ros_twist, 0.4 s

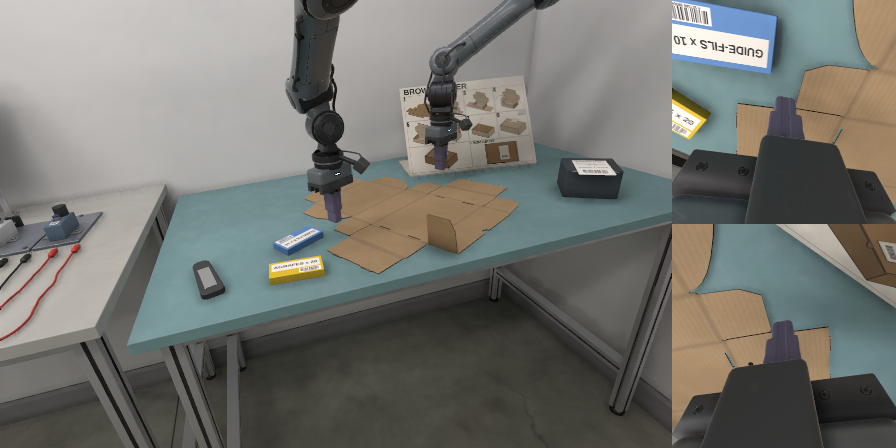R 487 -216 57, 0 0 -100, 0 -100 0, 0. L 485 228 56, 0 0 -100, 1 -100 0, 0. Base. Camera -117 733 408, 69 -58 -43, -68 -73 -10

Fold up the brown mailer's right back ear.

right_twist: {linear: {x: 0.000, y: 0.001, z: -0.019}, angular: {x: 0.00, y: 0.00, z: 0.00}}
right_gripper: {position: 0.000}
left_twist: {linear: {x: 0.001, y: 0.001, z: -0.019}, angular: {x: 0.00, y: 0.00, z: 0.00}}
left_gripper: {position: 0.000}
cmd_vel: {linear: {x: 0.000, y: 0.000}, angular: {z: 0.000}}
